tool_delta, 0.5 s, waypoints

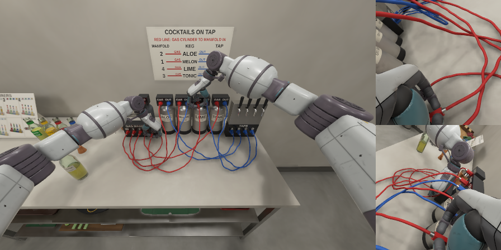R 60 364 637, 16 99 6, -99 16 3, 1, tips 25 41 134, 28 70 136, 9 56 80. L -235 567 604, -27 96 9, -96 -26 -3, 1, tips 24 -41 134, 27 -69 137, 9 -55 78. Base. Head 0 38. Camera 607, 0 61 79, 100 0 0

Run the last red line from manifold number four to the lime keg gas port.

R492500497500494500499t502519490i503481488m500499500 L491501494500503502499t502479489i504519488m500500500 B500500500
